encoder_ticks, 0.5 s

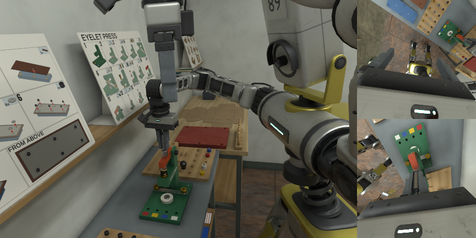R joints 107 48 -95 106 103 -95 -8, 423 -201 1057, 0 -1 -100, 91 -41 0, 11. L joints 161 18 -131 70 -27 108 -143, 376 147 1347, 0 0 -100, 0 -100 0, 110. Torso joints 426. Base. Camera 370 530 1429, -1 -94 -35, -100 4 -8
3263,2598,970,3256,3215,968,1960,11,3880,2252,558,2841,1735,3282,418,110,426,0,0,2048

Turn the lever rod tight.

3312,2599,907,3256,3242,1008,2712,0,3879,2252,558,2839,1735,3284,418,110,425,0,0,2048
